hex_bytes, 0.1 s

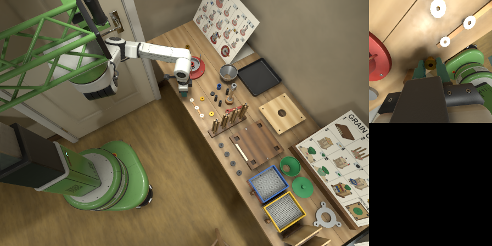R -51 1168 646, -1 100 0, -1 0 -100, 28. Base. Camera 1203, -4 93 37, 100 4 0

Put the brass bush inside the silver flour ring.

7FF800731800800800FFF800800800
